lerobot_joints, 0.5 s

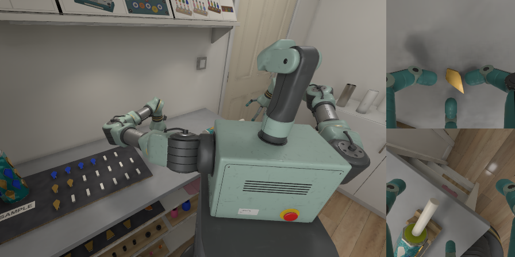R joints 101 23 -118 47 -78 70 -42, 726 -209 136, 29 24 -93, -71 -59 -37, 139, tips 0 -77 147, 67 39 146, -67 38 146. L joints 64 56 -65 87 -141 112 -86, 514 399 12, 0 0 -100, 21 -98 0, 43, tips 0 30 132, 25 -14 132, -26 -14 132. Torso joints 333. Base. Camera -335 196 659, 84 0 -54, 3 -100 5
{"right_j1.pos": 101.4, "right_j2.pos": 22.9, "right_j3.pos": -117.6, "right_j4.pos": 47.4, "right_j5.pos": -77.6, "right_j6.pos": 70.5, "right_j7.pos": -42.1, "right_grip.pos": 98, "right_thumb_x.pos": 0.0, "right_thumb_y.pos": -77.2, "right_thumb_z.pos": 146.5, "right_index_x.pos": 67.0, "right_index_y.pos": 38.9, "right_index_z.pos": 146.3, "right_middle_x.pos": -66.9, "right_middle_y.pos": 38.4, "right_middle_z.pos": 146.4, "left_j1.pos": 63.7, "left_j2.pos": 55.9, "left_j3.pos": -64.6, "left_j4.pos": 87.4, "left_j5.pos": -141.3, "left_j6.pos": 112.3, "left_j7.pos": -86.4, "left_grip.pos": 30, "left_thumb_x.pos": 0.0, "left_thumb_y.pos": 29.6, "left_thumb_z.pos": 132.3, "left_index_x.pos": 25.3, "left_index_y.pos": -14.3, "left_index_z.pos": 132.3, "left_middle_x.pos": -25.9, "left_middle_y.pos": -14.3, "left_middle_z.pos": 132.2, "t1.pos": 332.8, "forward.pos": 0.0, "left.pos": 0.0, "turn_left.pos": 0.0}

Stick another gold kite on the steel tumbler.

{"right_j1.pos": 101.4, "right_j2.pos": 22.9, "right_j3.pos": -117.7, "right_j4.pos": 47.4, "right_j5.pos": -77.6, "right_j6.pos": 70.4, "right_j7.pos": -42.0, "right_grip.pos": 98, "right_thumb_x.pos": 0.0, "right_thumb_y.pos": -77.1, "right_thumb_z.pos": 146.6, "right_index_x.pos": 67.2, "right_index_y.pos": 39.1, "right_index_z.pos": 146.2, "right_middle_x.pos": -67.2, "right_middle_y.pos": 38.4, "right_middle_z.pos": 146.3, "left_j1.pos": 62.8, "left_j2.pos": 55.3, "left_j3.pos": -65.0, "left_j4.pos": 87.0, "left_j5.pos": -141.1, "left_j6.pos": 110.7, "left_j7.pos": -87.9, "left_grip.pos": 30, "left_thumb_x.pos": 0.0, "left_thumb_y.pos": 29.5, "left_thumb_z.pos": 132.3, "left_index_x.pos": 25.4, "left_index_y.pos": -14.3, "left_index_z.pos": 132.2, "left_middle_x.pos": -26.1, "left_middle_y.pos": -14.3, "left_middle_z.pos": 132.1, "t1.pos": 332.8, "forward.pos": 0.2, "left.pos": 0.0, "turn_left.pos": 0.0}
